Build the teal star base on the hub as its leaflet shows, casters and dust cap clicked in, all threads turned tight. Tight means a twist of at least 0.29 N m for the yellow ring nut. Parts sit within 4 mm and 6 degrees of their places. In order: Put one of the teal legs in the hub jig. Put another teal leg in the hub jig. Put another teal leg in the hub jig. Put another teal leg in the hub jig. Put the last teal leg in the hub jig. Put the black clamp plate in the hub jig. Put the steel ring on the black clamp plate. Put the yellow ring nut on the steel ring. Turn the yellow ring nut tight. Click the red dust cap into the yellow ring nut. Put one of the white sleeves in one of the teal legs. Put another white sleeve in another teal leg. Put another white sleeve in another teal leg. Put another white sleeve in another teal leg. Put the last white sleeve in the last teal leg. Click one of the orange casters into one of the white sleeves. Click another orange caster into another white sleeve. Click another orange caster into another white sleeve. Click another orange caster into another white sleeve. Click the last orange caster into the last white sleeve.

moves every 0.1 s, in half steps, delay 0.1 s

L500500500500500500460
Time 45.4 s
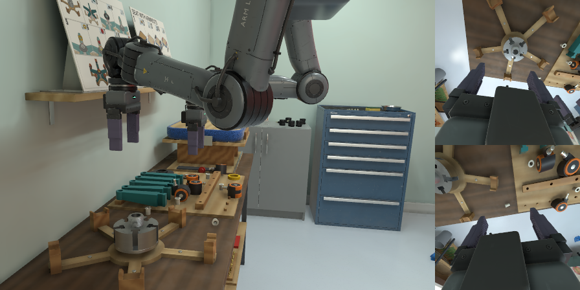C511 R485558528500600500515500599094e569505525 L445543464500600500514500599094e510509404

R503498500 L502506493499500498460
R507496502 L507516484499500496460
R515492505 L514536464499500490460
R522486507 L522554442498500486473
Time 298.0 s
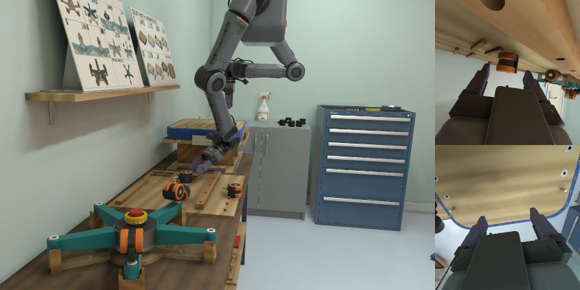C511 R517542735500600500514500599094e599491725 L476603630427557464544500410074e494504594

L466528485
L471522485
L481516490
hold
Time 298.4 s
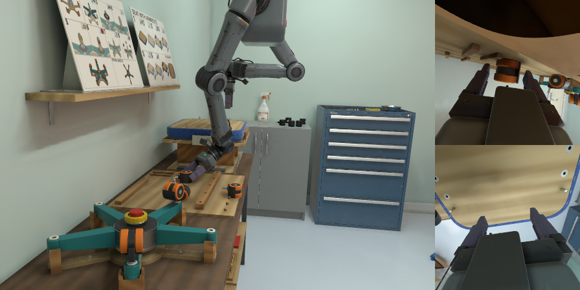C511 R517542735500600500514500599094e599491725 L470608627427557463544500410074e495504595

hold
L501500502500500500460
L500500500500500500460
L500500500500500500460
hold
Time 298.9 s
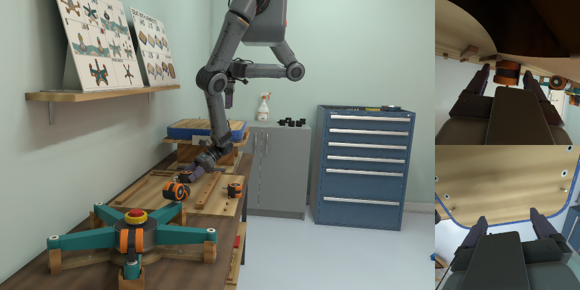C511 R517542735500600500514500599094e599491725 L469609626427557464544500410074e495504595

hold
L500500500500500500460
L500500500500500500490
L500500500500500500490
L500500500500500500490
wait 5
L496486501
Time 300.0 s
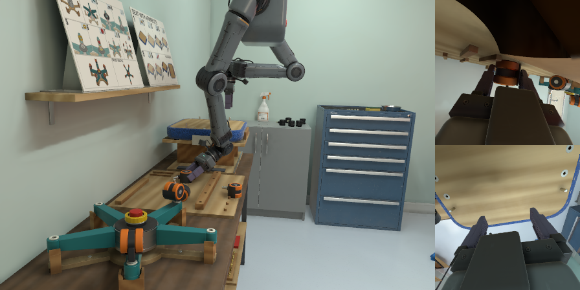C511 R517542735500600500514500599094e599491725 L469609626427557463544500410054e495504595

L491470502
L471446503
L456428506
L444422508
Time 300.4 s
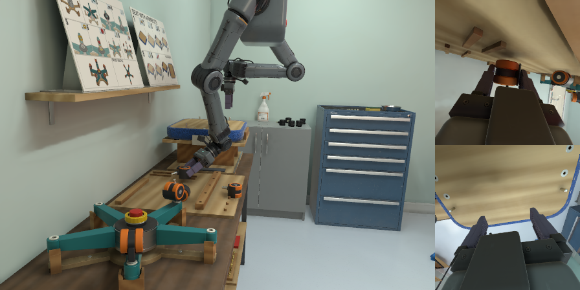C511 R517542735500600500514500599094e599491725 L467602627427558464544500410054e489501591

L447426509
L461446507
L474468504
L489486502
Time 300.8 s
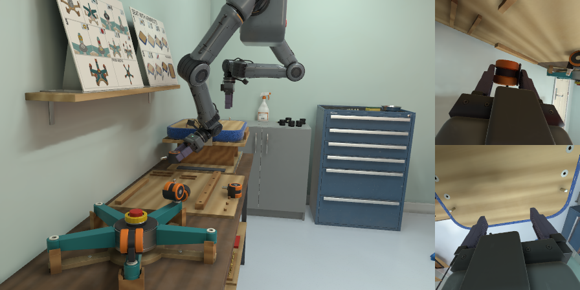C511 R517542735500600500514500599094e599491725 L456587628427558464544500410054e478495583

hold
hold
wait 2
B500501500
B500506500
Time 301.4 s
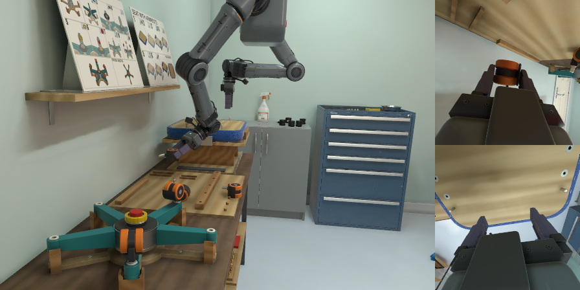C511 R517542735500600500514500599094e599491725 L454585629427557464544500410054e477494583

B500515500
L499498496 B500525500
B500536500
B500545500
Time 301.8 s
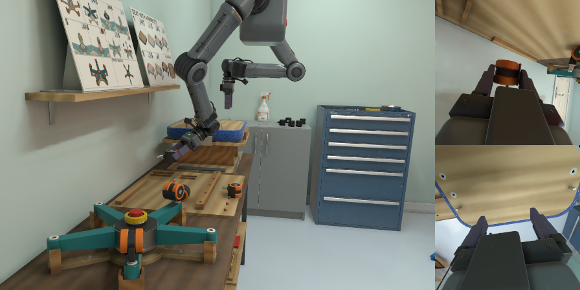C511 R516542727500600500514500599094e598491719 L453585621427557463544500410054e476494577

B500552500
B500557500
B500562499
B501564499
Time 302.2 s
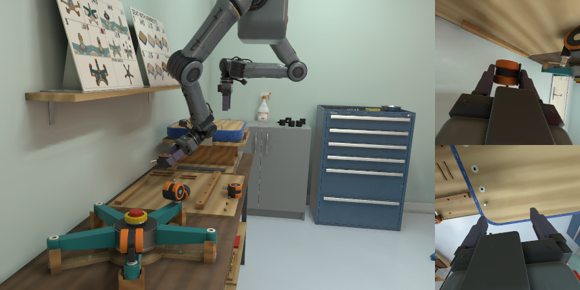C511 R512542703500600500514500599094e595491697 L450585597427557463544500410054e473494554

B501565500
B500565500
B500563500
B500558500
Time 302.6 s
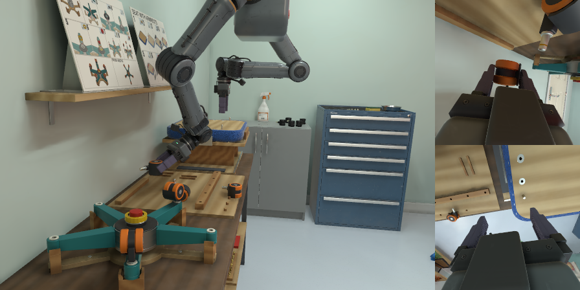C511 R508542674500600500514500599094e591491668 L445585568427557464544500410054e469494526

B500552500
B500545500
B500537500
B500528500
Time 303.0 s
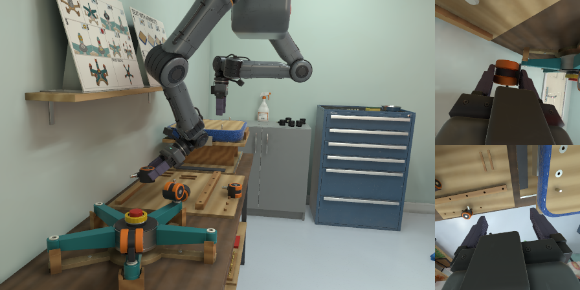C511 R505542652500600500514500599094e588491645 L442585546427557464544500410054e465494502

B500518500
hold
hold
hold
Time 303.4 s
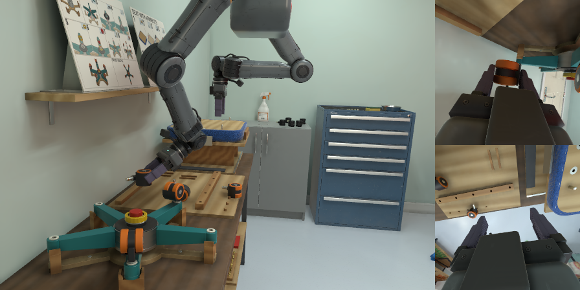C511 R504542645500600500514500599094e587491636 L441585540427557464544500410054e464494494

hold
hold
hold
hold
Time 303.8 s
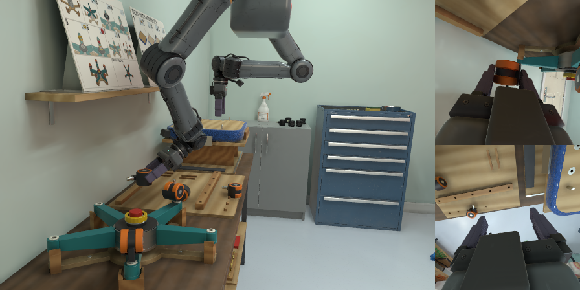C511 R504542646500600500514500599094e587491637 L441585540427557464544500410054e464494494

L499484498
L496472495502498499500
L487472482505492493500
L476478465510486487500
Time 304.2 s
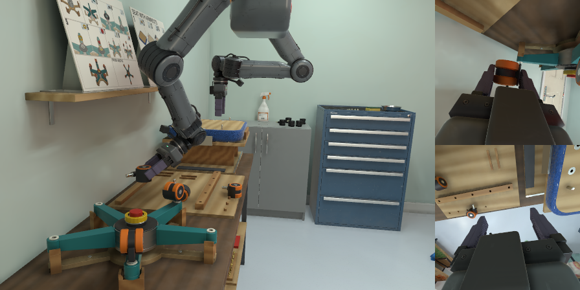C511 R504542646500600500514500599094e587491637 L441581539428559463545500411054e463492492

L462486446520478480500
L456494433527472477500
L457496431527472479500
L466498442525476484500
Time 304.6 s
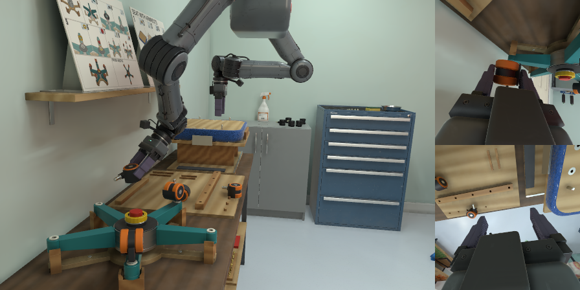C511 R504542646500600500514500599094e587491636 L433578527445575463561505421054e468491472

L471498451522478486500
L471498451522478486500
L469498448524478488500
L470498444526476491500
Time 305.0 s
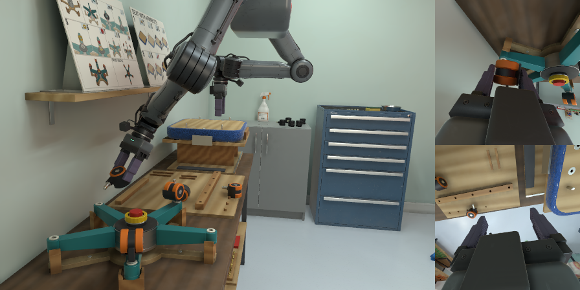C511 R504542646500600500514500599094e587491637 L427578515461587469575510434054e486495459

L469498442529474491500e578522499
L469498437530474492500e562520510
L465496425536468493500e544516512
L467498415543464492500e525508508
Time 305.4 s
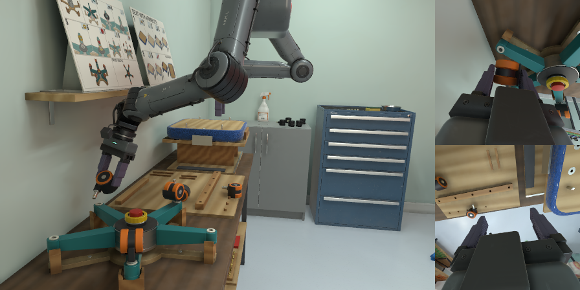C511 R504542646500600500514500599094e587491636 L421579502471595484587518453054e503500459

L466498402549460495500e517502501
L466498395554456501500
L470498391556454507500
L472496387556454513500
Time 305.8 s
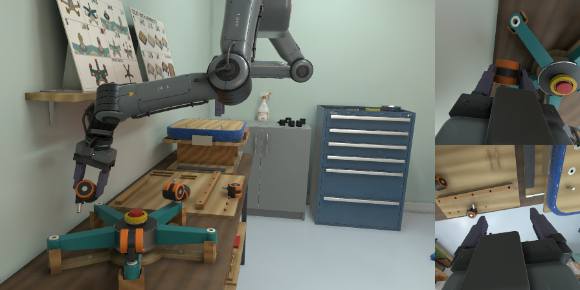C511 R504542646500600500514500599094e587491636 L414579480473595514596528493054e508501459

L476496392552456518500
L483498404544460520500e509496492
L489502428531470518500e503500497
L491504455520480514500e497502500
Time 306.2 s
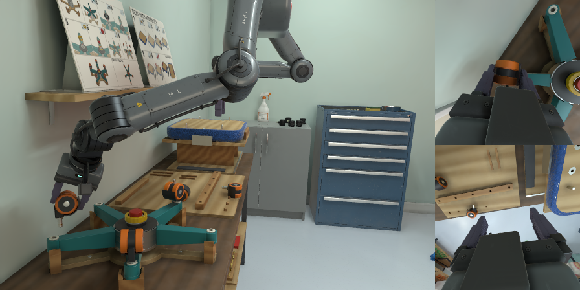C511 R504542646500600500514500599094e587491636 L410578457453581535587536534054e510499456

L492502478509490508500
L496502493
L499500498
L500500500500500500500
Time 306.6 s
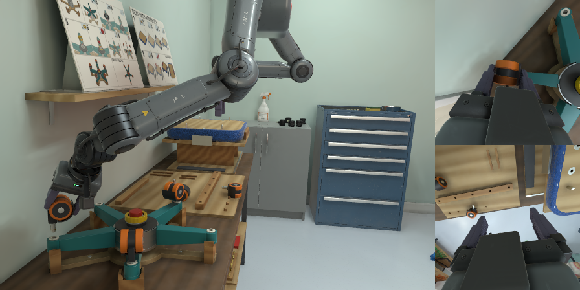C511 R504542646500600500514500599094e587491637 L409579453446576537582538542054e509499456

hold
L500504500
L500512500502500499500
L502518499
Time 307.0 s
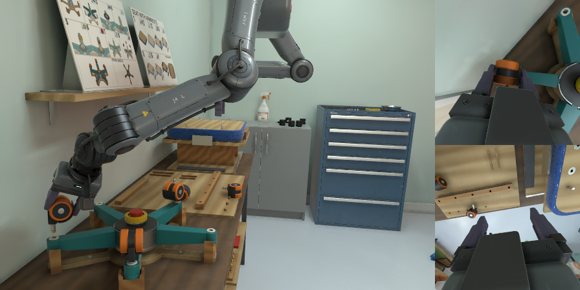C511 R504542646500600500514500599094e587491637 L409580453446576537582538542054e509499456

L500516497
L500514500
L500512500
L500508500
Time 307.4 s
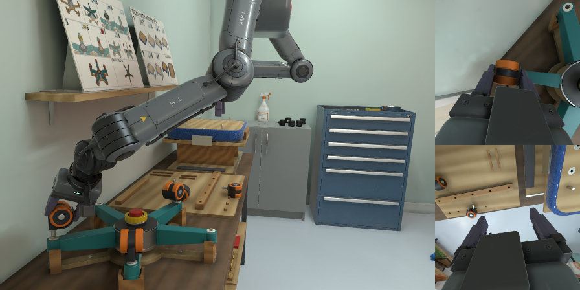C511 R504542646500600500514500599094e587491637 L409584453447576537583537543054e507499456

hold
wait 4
L501500502
hold
hold
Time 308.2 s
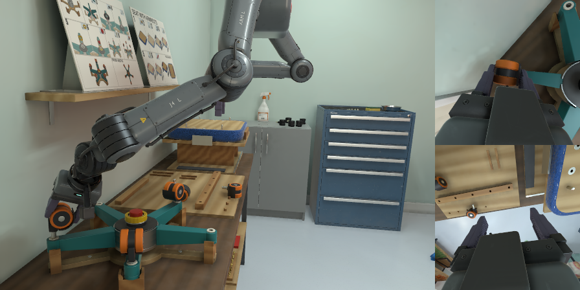C511 R504542646500600500514500599094e587491637 L409584453447576537583537543054e507499456

L500502500
L500508500
L500516500
L500520500
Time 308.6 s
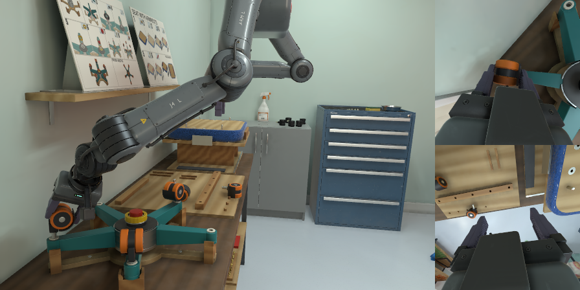C511 R504542646500600500514500599094e587491637 L410585453447576537583537543054e506499456

L500520500
L503520500
L504526502
L504528502499498496500
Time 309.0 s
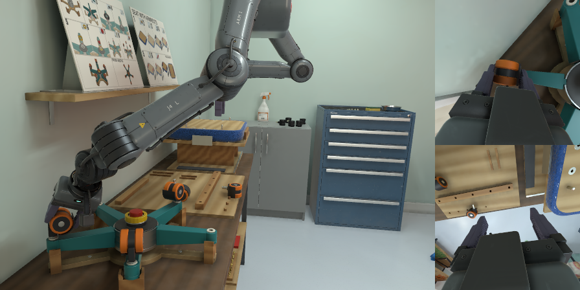C511 R504542646500600500514500599094e587491636 L409587453446575538582538542054e504499456

L503524503
L503514503
L503504503
L504502502
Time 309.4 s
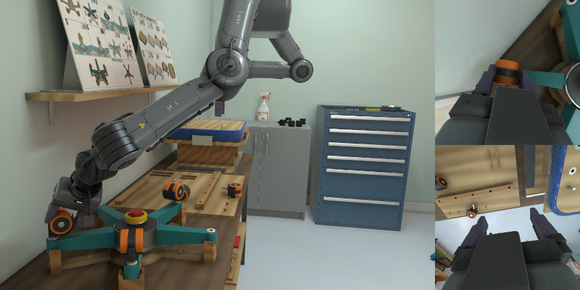C511 R504542646500600500514500599094e587491636 L409588453446575538582538542054e504499456

hold
hold
hold
L501500502
L501498502
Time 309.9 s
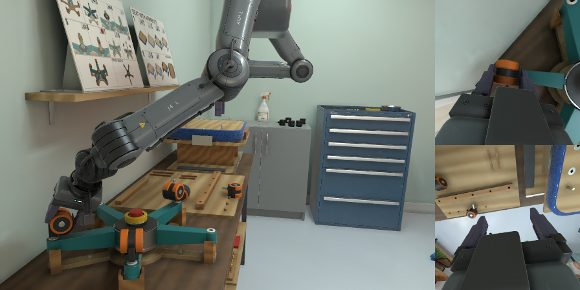C511 R504542646500600500514500599094e587491637 L409588453446576537582537543054e505499456

L501494502
L501492502
hold
hold
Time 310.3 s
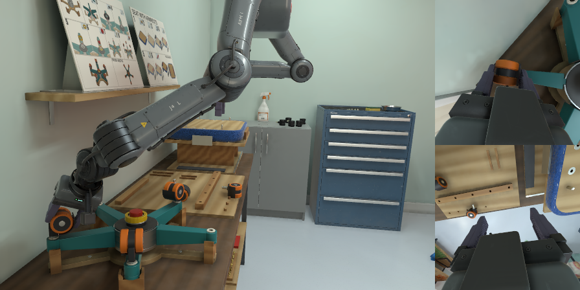C511 R504542646500600500514500599094e587491637 L409587453446576536582538542054e506499456

L501496502503500497525
hold
hold
hold
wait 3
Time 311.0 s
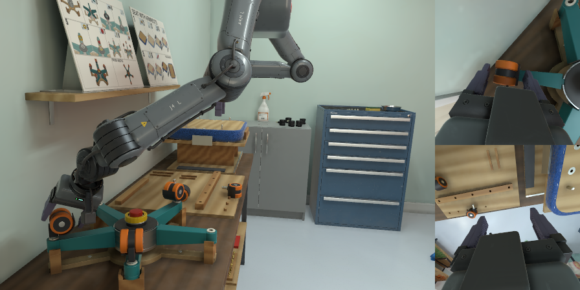C511 R504542646500600500514500599094e587491637 L410587453446576537582537543079e506499456

hold
hold
L508486493
L520472486500500500495
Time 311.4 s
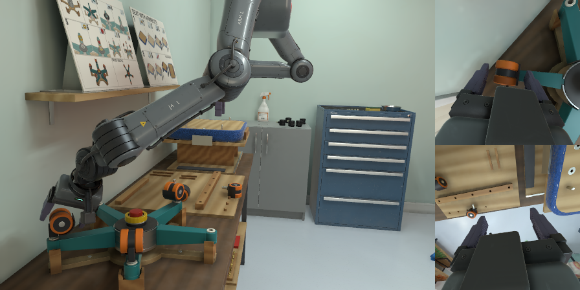C511 R504542646500600500514500599094e587491637 L410587453447576537582537543079e505499456

L533460480500502500500
L541454483500506500500
L547464499501518502500
L555480521503532503500e523490483
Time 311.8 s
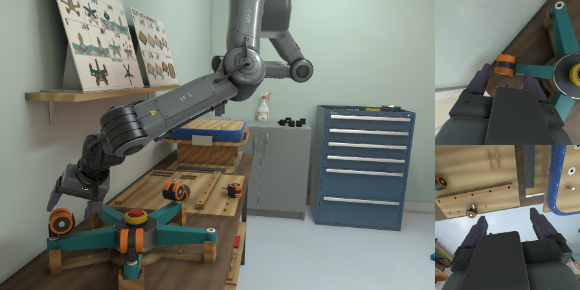C511 R504542646500600500514500599094e587491637 L416578450447576538583537541074e514498453

L577490544501550504500
L600492559500566506500
L611496565498574504500e518458448
L614498571497576503500e511440433
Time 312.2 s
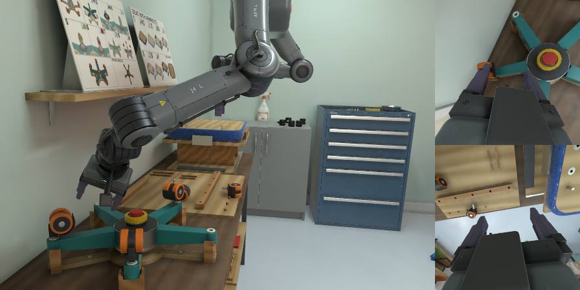C511 R504542646500600500514500599094e587491637 L433575458462575555591540509074e520494448

L616502574497578503500e501434433
L620506576495576504500e495450451
L616510577492574507500
L612510578491574508500
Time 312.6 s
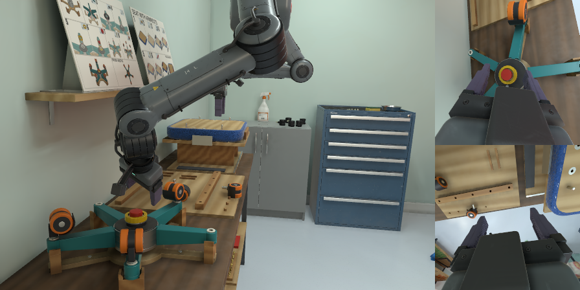C511 R504542646500600500514500599094e587491637 L458575475495576564580542456074e522482435

L605512576489572509500
L600512577489568512500
L596514581490566516500
L593516581490566519500e513524521
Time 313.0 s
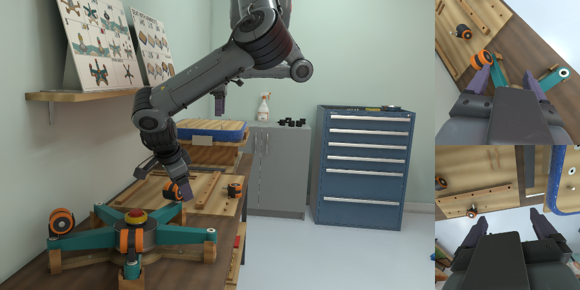C511 R504542646500600500514500599094e587491637 L481578493522582552541541419074e523481434

L586518585491562523500
L583520587494560526500
L577522590496556530500
L568522592497552534500
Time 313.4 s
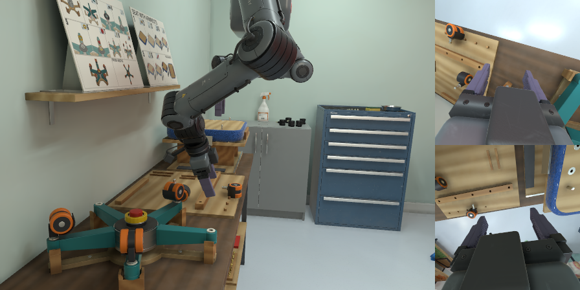C511 R504542646500600500514500599094e587491637 L500582512528590533490537408074e526487440

L561522590501546536500
L552520585506542534500
L545520580507536533500
L536520579511530535500
